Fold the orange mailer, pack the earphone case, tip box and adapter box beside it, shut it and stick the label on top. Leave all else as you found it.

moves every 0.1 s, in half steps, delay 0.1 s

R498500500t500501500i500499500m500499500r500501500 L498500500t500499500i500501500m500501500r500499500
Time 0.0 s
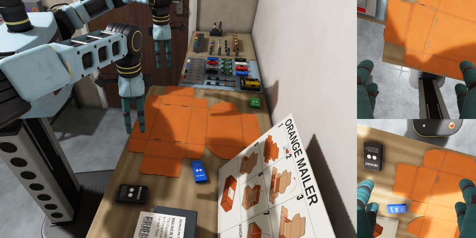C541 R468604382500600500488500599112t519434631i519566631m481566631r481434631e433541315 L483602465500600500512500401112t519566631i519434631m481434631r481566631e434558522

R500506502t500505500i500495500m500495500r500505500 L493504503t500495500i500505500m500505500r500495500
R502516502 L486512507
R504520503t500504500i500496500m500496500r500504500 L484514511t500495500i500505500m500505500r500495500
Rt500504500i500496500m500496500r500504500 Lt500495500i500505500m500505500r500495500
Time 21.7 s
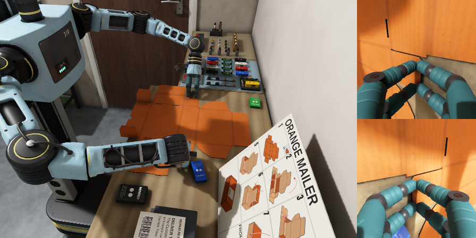C541 R502650382508580559511440579000t518493631i519506630m481506630r481493631e424592331 L514650471491580441511560580000t518507632i519494630m481494630r481507630e451591537

Rt500510497 Lt500490496
Ri500493497
Rt500510497r500508497 L497498493i500507497m500507497r500492497
hold
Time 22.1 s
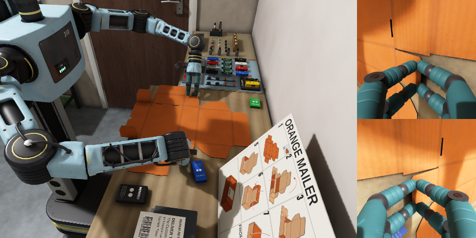C541 R502648382508580559511440579000t518493632i519506630m481506630r481494630e423591331 L514648471491580441511560580000t518507632i519494630m481494630r481506630e451591538

hold
R496494497 L496494479
R495486485r500507497 L493488466
R495480475 L491480451
R493474474 L489472445
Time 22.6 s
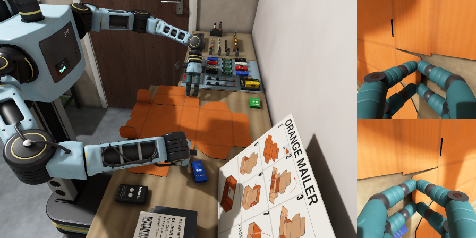C541 R502647380508580559511440579000t518494632i519506630m481506630r481494631e422591330 L514647469491580441511560580000t518507632i519494630m481494630r481506630e452591537

R495466485 L489464441
R497458504500500500500 L488458438
R502454531496500501500i500493497m500494497r500506497 L487454432502500498500e519476477
R507456555489500502500t500507496i500492496m500493496r500507496e527474516 L487456422509498498500t500492497i500508497m500508497r500492497
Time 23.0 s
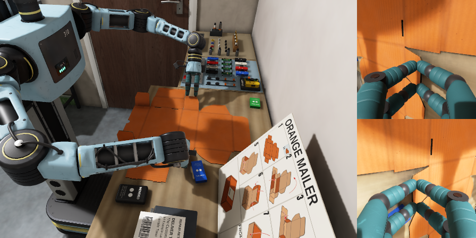C541 R501641377508580559511441580000t518495632i519507631m481506630r481494631e422588329 L513641461491580441511559580000t518505631i519494630m481494630r481506630e454588534

R510468582485500501500i500490495m500492496r500508496 L486470407515498499500t500492497i500510496m500510496r500490496
R513482598483500503500t500506496i500489494m500491495r500509495 L484486397517498497500i500512495m500511495r500490495
R514506603483500503500i500487494m500490495r500510495 L484512395517500497500t500493497i500514494m500513494r500489495
R513530596483500503500t500505497i500486493m500489494r500511494 L485532403517500497500t501492497i500516493m500515493r500489495
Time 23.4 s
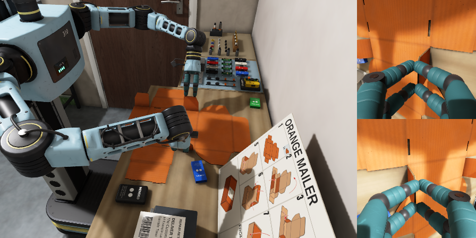C541 R503635389507585552512447584000t518499629i519510631m481506630r481494630e429585334 L511634446493585448512553584000t518502630i519491631m481493631r481503629e459584525

R512548584481502502500t500505498i500483492m500487494r500512494 L487550420519500498500t500492496i500517492m500516492r500488494
R509560569482502500500t500505498i500481491m500486493r500514493 L489558434519500498500t500491495i500519491m500517491r500487493
R505560548t500506498e529512538 L491556451t500491495i500520490m500518491r500485492
R502544533e517510526 L493542466t500489494i500520489m500519490r500484491
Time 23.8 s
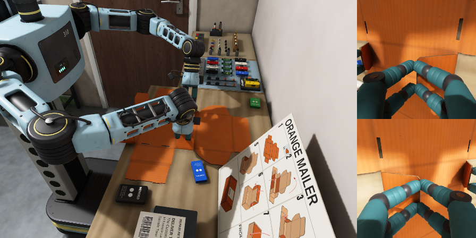C541 R505642402506590544513456589000t518498629i519509631m481505630r481496629e435587342 L509642433493590457512544589000t518503631i519492631m481493631r481504630e463586514

R496524518498500500500i500481491m500485493r500514493e511504516 L493524482t500487493i500521488m500520489r500483490
R495506505t500510495i500480490m500484492r500515492 L495506495i500522488m500522488r500482490
R496470489t500510494i500479489m500482490r500517490 L499470514t500486492i500523487m500523487r500481488
R496438471t500512493i500477488m500480489r500519489 L504438533t501485491i500524486m500524486r500480487
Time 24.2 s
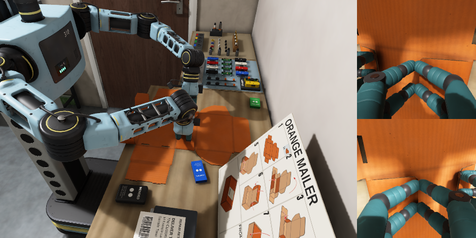C541 R505646405506590542513457590000t518498630i519508631m481506630r481495630e436586343 L508646430494591458513543590000t518503631i519493631m481493631r481504630e463586512

R491414443i500476487m500479488r500520488 L506414560t500488493i500521489m500520489r500483490e495456548
R484412427500502500500t500513493i500475486m500478487r500521488 L507412579t500494497i500511495m500510495r500492496e488456559
R479436441499514504500t500514492i500474485m500477486r500522487 L504436580498500500500t500500499i500503498m500503498r500500499e484474558
R477466471498526510500 L498464571496500501500m500502498r500500499e481494553
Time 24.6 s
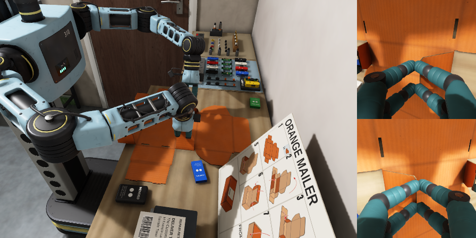C541 R504634396506590542514457589000t518498629i519508631m481506630r481495630e431581336 L510633440494590458513543590000t518504631i519493631m481493631r481504630e461580522

R477494504497536516500t500515492i500473484m500476485r500523486 L492490562i500503498e480504547
R477506522498542518500t500516491i500472483m500475484r500524485 L487502556495500503500e478504547
R478510528499544516500i500471482m500474483r500525483 L483504554493500503500m500503499
R478510530499544516500 L480506551
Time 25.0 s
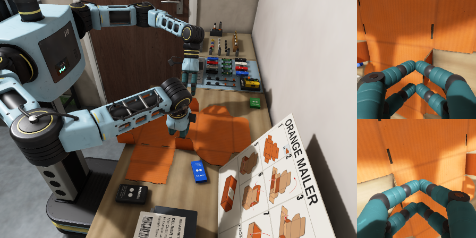C541 R500632396507592540535460585000t518498629i519508631m481505630r481495630e430580335 L509631450494589455512545588000t518505630i519492630m481492630r481506630e458580530

R476510530499542516500t501509494i500479488m500482489r500517489 L478506551494500501500
R476510530499542516500t500497499i500494496m500496497r500503497 L476506548494500501500
R478512530499544516500t500485501i500509500m500511501r500488501e505494505 L478508551494500501500
R478512530499544516500t500488501i500508500m500510501r500490501e509490508 L478508549494500501500
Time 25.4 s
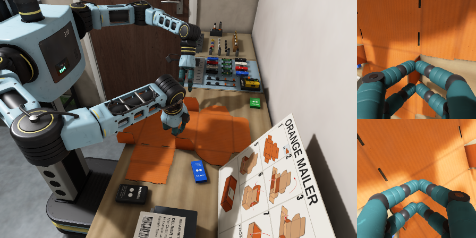C541 R497634401509593537558465574000t518495629i519508630m481506630r481494630e430580335 L505632458494587452512549587000t518505630i519492630m481493630r481506630e453582538

R476512528499544516500t500486501i500513501m500514501r500486501e509490508 L476508550494502501500
R476510528499542516500t500492501r500491501e507496507 L474508548493502503500t500499499
R474510527499542516500t500493501i500508501m500509501r500492501 L474508548493502503500
R474510527499542516500t500493500i500507500m500508500r500492500 L476508548494500501500
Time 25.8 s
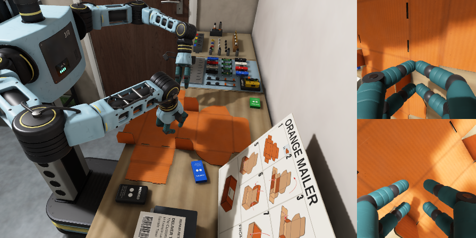C541 R493636405509594534577472557023t518480631i519520631m481519631r481481631e431578336 L502634466493585449512552585000t518505630i519492630m481493630r481506630e447583545

R474510527499544516500t500495500r500494500 L476510548494500501500i500503499m500504499
R474510527499544516500t500495500i500506500m500506500r500494500 L476510548494500501500
R474508527499544516500t500496500r500496500 L474512548
R474508527499544516500t500494500i500506500m500505500r500494500 L475512546496500501500
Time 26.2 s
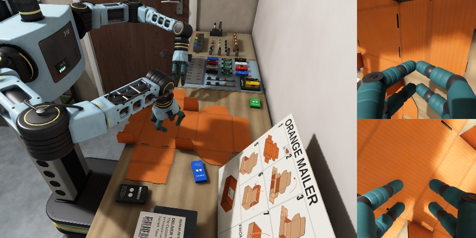C541 R489638410508595531591481536036t518474631i519526631m481527631r481474631e433579337 L498635474492583445512555583000t518506630i519492630m481493631r481506630e440583551

R474508527498544518500 L475514546494500501500r500497499
R476508528498542518500t500496500i500505500m500505500r500495500 L476514546493500503500
R476508528499542516500 L476518546493500503500t500498499
R476510528497542516500e515498519 L479520545494500501500
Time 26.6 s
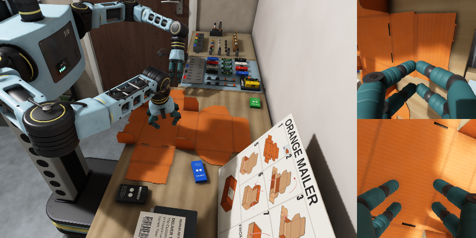C541 R485639415506596528599490512047t518468631i519531631m481531631r481468631e435579340 L494638482492581442511558581000t518506630i519492630m481493631r481506630e434583556

R476516528497540514500e515498519 L480526539
R476522528499536514500e515500519 L484528531
R484518521500524508500 L488522520
L494512509
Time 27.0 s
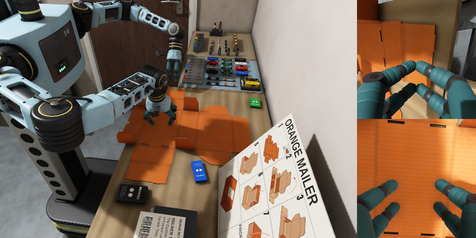C541 R482642419504597525599499490049t518467631i519533631m481533631r481467631e437579343 L491642488492580440511560579000t518505630i519492630m481493631r481506630e430584559

hold
R496500497500502500500 L498500498500500500500
hold
hold
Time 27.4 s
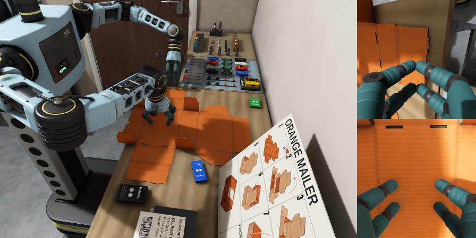C541 R481643420504597526599500486049t518467631i519533631m481533631r481467631e437579343 L491643489492580440511560579000t518505630i519492630m481493631r481506630e430584559

L498498500
R498510502 L498510500
R499530504 L498532500
R499540506 L498546498
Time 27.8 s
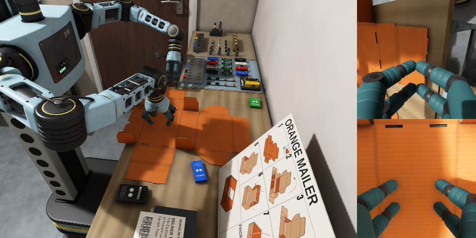C541 R481645421504597525599500486049t518467631i519533631m481533631r481467631e437579343 L491645489492580440511560579000t518505630i519492630m481493631r481506630e430584558

R501536504 L499542496
R500526502 L498526491
R498518500 L496512487
R496516497 L495502485
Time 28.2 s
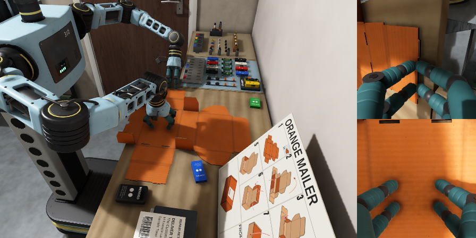C541 R481649421504597525599500486049t518467631i519533631m481533631r481467631e438582345 L491651488492580440511560579000t518505630i519492630m481493631r481506630e431586557

L497500485t500497499e511494494
L498498487e509494496
Rr500499501 Lt500495499
L500492492t500493498i500507497m500507497r500493498
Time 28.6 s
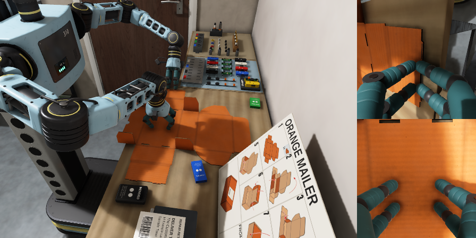C541 R481649422504597525599499486049t518467631i519533631m481533631r481467630e438582345 L491650487492580440511560579000t518506630i519492630m481493631r481506630e432585557

Rr500499502 L500484492t500492498
L500472490
L498460487
Rm500499501 L498452481t500491497m500507497
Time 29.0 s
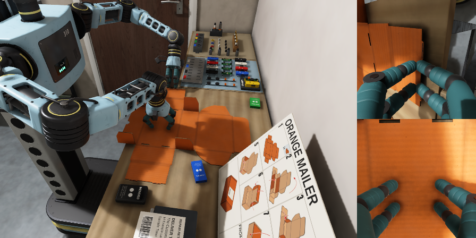C541 R481649422504597524599500486049t518467631i519533631m481533631r481467631e438582345 L491647487492580441511560579000t519506631i519493630m481493631r481506630e432584557

L495446473i500507497
L495446456502500500500
Rm500499501 L492446439508500500500t500493497r500493497
L488454418515500499500t500492496i500509496m500509496r500492496
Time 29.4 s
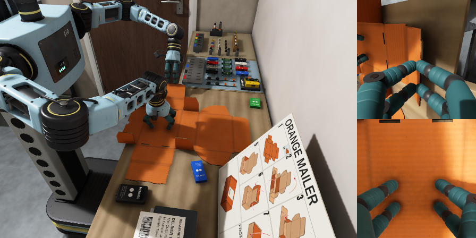C541 R481649422504597524599500486049t518467631i519533631m481533631r481468631e438582345 L490638483492581442511558580000t519505631i519493630m481493631r481505630e433583557

Rm500499501r500498502 L486466397517500497500i500511496m500510496r500490496
L484484387519500498500t500492497i500513495m500512495r500489495
L484500389519500498500t500492497i500514494m500513494r500489495
L487516402517500497500t500491496i500516492m500515492r500488494e557498448
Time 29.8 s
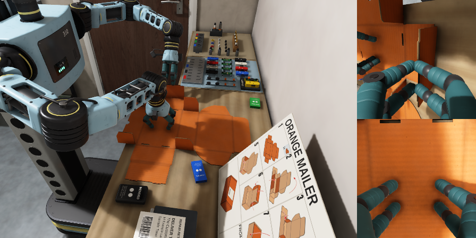C541 R481649421504597525599500486049t518467631i519533631m481533631r481468631e438582345 L488634466492587451512549586000t519503630i519492631m481493631r481504630e442582550

L487528420i500517492m500516492r500487493
L491526443t500489494i500518491m500517491r500485492
Rr500498501 Li500519491m500518491r500484492
L499484496498500500500t500488494i500520490m500519490r500483491
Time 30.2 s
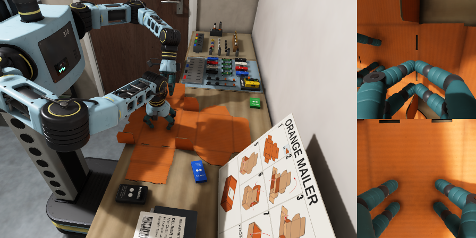C541 R482649421504597525599500486049t518467631i519533631m481533631r481467631e438581345 L486638456493589455513545588000t519503631i519493631m481494631r481504630e448583544

L502446519494500501500t500487493i500521489m500520489r500482490
L502428549492500500500t500486492i500522488m500521488r500481489
L498438581i500523487m500522487r500480488
L493470596498500502500t500489493i500520489m500519489r500483490
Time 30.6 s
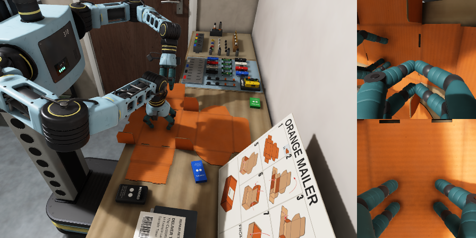C541 R482649421504597525599500486049t518467631i519533631m481533631r481467631e438581345 L487629462494588452513548587000t519503630i519493631m481494631r481504630e444580549

L492500590502500500500t500500497i500507495m500506495r500495496
L493522578506500501500t500512500i500493499m500492499r500510500
L495530566t500516501i500486501m500486501r500515501
L496528552506500501500i500487502
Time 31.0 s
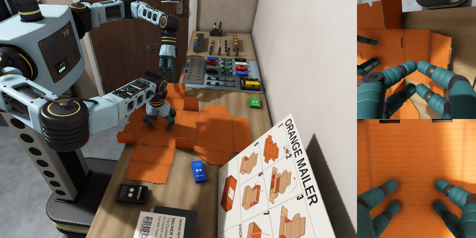C541 R481649421504597525599500486049t518467631i519533631m481533631r481467631e438581345 L486630476493588453512547587008t519513630i519489630m481488630r481511630e435580556

Rr500497501 L498518532t500506501m500492501
Li500497500
Lr500501500
Lm500501500
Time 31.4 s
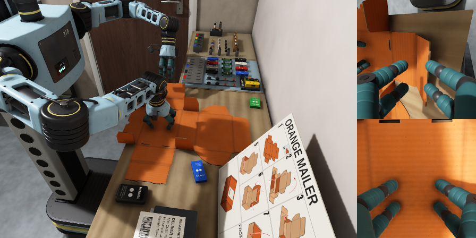C541 R482649421504597525599500486049t518467631i519533631m481533631r481467631e438581345 L485632481493589455512546588022t519519631i519481631m481481631r481519631e433580557

Li500501500m500501500
Lt500499500r500499500
Lm500501500
Rm500500499 L501500496
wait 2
Rr500497501 L501500496
Rm500500501
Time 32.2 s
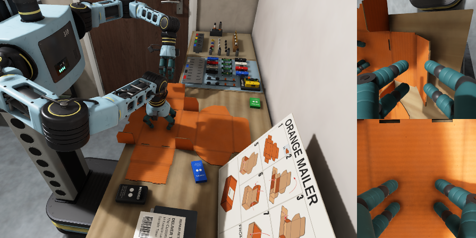C541 R482649421503597525599501486049t518467631i519533631m481533630r481467631e438582345 L486633481493589455512546588020t519518631i519482631m481482631r481518631e433580557

hold
hold
L501510506485500501500
Rm500500501 L501520516471500504500
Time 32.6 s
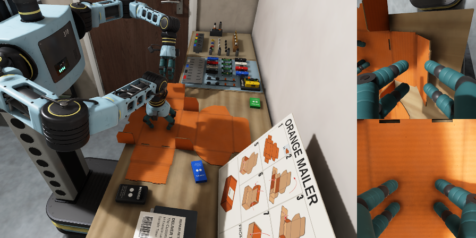C541 R482649421504597525599500486049t518467631i519533631m481533631r481467631e438582345 L486633480493588453512547587020t519518631i519482631m481482631r481518631e433580557

L503528525460500506500
L504530523458500506500
Rm500500501 L501536504469500502500
L497540483t500495500i500505500m500504500r500496500
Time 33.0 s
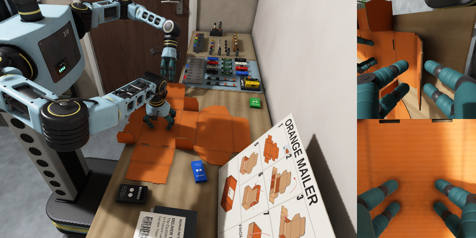C541 R481649421504597525599500486049t518467631i519533631m481533631r481467631e438582345 L486637484490575435511566575020t519518631i519482631m481482631r481518631e428583560

Rr500497502 L495534475
L496522477t500495500i500505500m500504500r500496500
L498510487t500495500i500505500m500505500r500496500
Lt500495500i500505500r500496500
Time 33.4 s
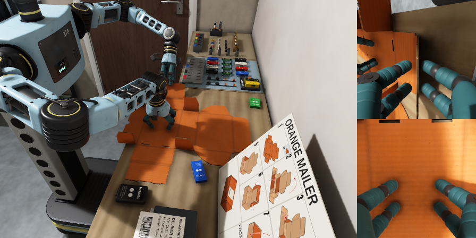C541 R481649421504597525599500486049t518467631i519533631m481533631r481467631e438581345 L486642480490574433511568573009t519512631i519487631m481487631r481514631e429584559

L499500496502500500500t500495500i500505500m500504500r500496500
L499494496506500501500t500495500i500505500m500505500r500496500
Rr500496501 L500486492513500498500t500495500i500505500r500496500e509486498
L498480487519500498500t500500499i500501500m500505500r500496500
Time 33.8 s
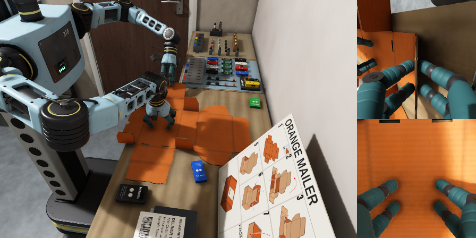C541 R482649421504597525599500486049t518467631i519533631m481533631r481467631e438582345 L486641480490575435511566575000t519508632i519491632m481491631r481509631e430584559

L497476485525498497500t500500499i500500499m500499500r500496500
L497472483527500497500t500497499i500503499m500501499r500499500
L496468479527500495500t500489496i500514494m500512494r500489495
Rm500501501 L497462475529500496500t500482491i500525486m500525486r500478487
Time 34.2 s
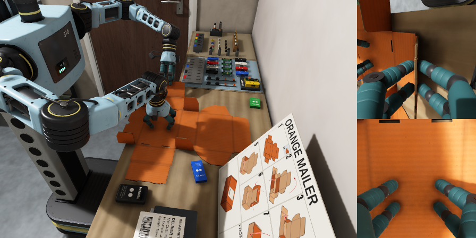C541 R482649421504597525599500486049t518467631i519533631m481533631r481467631e438582345 L485638478492584447512554583000t519507631i519492631m481492631r481508631e433581557

L495458473529500496500t500478487i500532479m500531480r500472481
L496458471529500496500t500479488
L495458466529500496500m500529481
L495460462529500496500
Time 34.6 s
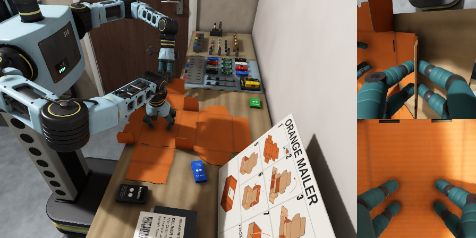C541 R482649421504597525599500486049t518467631i519533631m481533631r481467631e438582345 L485631474494592462513539591000t519506631i519493631m481493631r481506630e439579553

L494460460529500496500
L494462458529500496500
L495466456529500496500
L493470454529498496500
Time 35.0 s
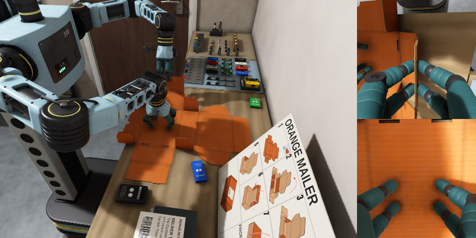C541 R482649421504597525599500486049t518467631i519533631m481533631r481467631e438582345 L484625467496597478514523596000t519506631i519493631m481493631r481506630e447576545

L493474454529498496500
L493476454529500496500
Rm500502500 L494482458529500496500
L495486464529500496500
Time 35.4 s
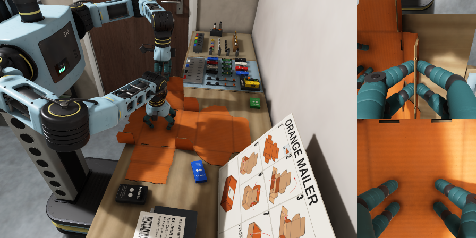C541 R482649421504597525599500486049t518467631i519533631m481533631r481467631e438582345 L483622461499600495514505599000t519506631i519493631m481493631r481506630e456572534

L496490469527500495500
L495494473527500495500
L498494481519500496500
L498498489t500484492i500524486m500523487r500479488
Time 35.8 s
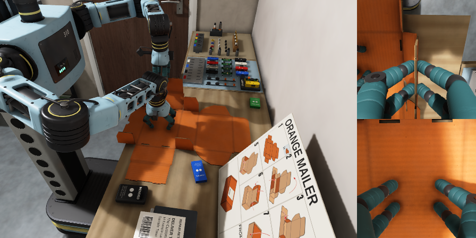C541 R481649421503597525599500486049t518467631i519533631m481533631r481467631e438582345 L482621456501599510514490598000t519506631i519493631m481493631r481506630e460569524

L500498502500500500500t500495497i500509496m500508496r500493496
L502496513492500500500t500501500i500499500m500499500r500501500
L504482531481500502500t500503500i500497500m500497500r500503500
L500470543471500502500t500504500i500495500m500495500r500504500e462502578
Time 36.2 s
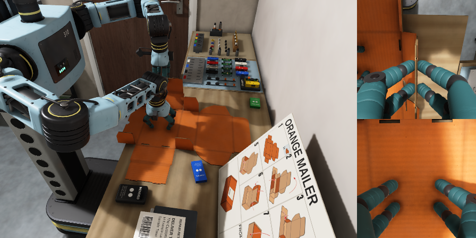C541 R482649421503597525599500486049t518467631i519533631m481533631r481467631e438582345 L482620458501600507514493599001t519508631i519491632m481491631r481508631e459569527

L467478532475500491500t500511500i500490499m500489500r500511500e458498579
Rm500502501 L427500506484500476500m500492500r500509501e466496558
L401526476493500464500t500506500i500494500
L396544461498500459500i500498500r500502500
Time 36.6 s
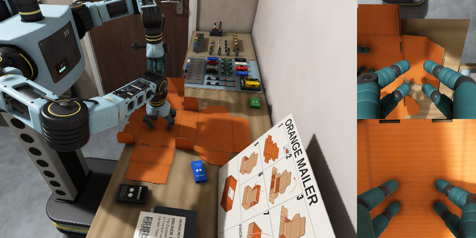C541 R481649421504597525599500486049t518467631i519533631m481533631r481467631e438582345 L474619461512599496514502599020t519518631i519482631m481482631r481517631e453569537

L410562460498500461500
Rm500501501 L431568466499500465500
L457552479498500477500
Rr500495501 L478528487
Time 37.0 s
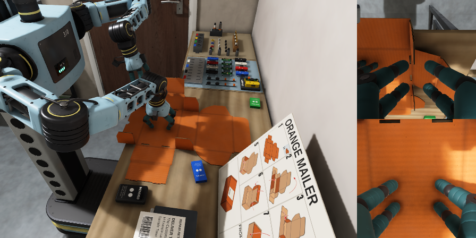C541 R481649421504597525599500486049t518467631i519533631m481533631r481467631e438582345 L462629455532595496514500599020t519518631i519482631m481482631r481518631e457572532

hold
Rr500495502
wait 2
L500522500
L498542500t500495500i500505500m500505500r500496500
